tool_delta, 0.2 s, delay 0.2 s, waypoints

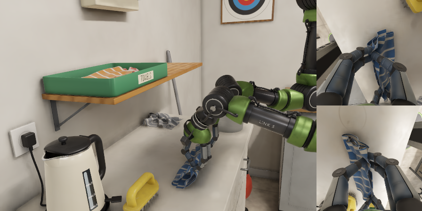R 164 412 908, -2 100 1, 94 2 -34, 0, tips 0 -12 143, 12 0 145, -12 0 146. L 103 409 743, -2 100 1, -75 -2 67, 0, tips 0 12 143, 12 -1 145, -12 1 145. Base. Camera 482, -1 26 96, 100 5 0

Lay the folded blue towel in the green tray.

R497490450501500494500t500523487i500482489m500479487 L520523450501500496500t500477487i500519489m500518488 B500500500
